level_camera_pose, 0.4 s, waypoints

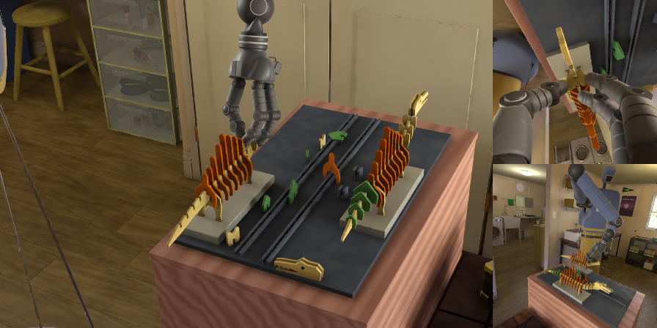R -38 802 1396, -11 91 -39, 69 -21 -70, 18, tips 0 -21 176, 15 24 178, -15 15 176. Base. Camera 927, -3 53 85, 100 5 0
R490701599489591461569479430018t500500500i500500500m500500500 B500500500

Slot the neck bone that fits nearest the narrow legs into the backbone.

R490702598490593464569480430003t500507497i500489497
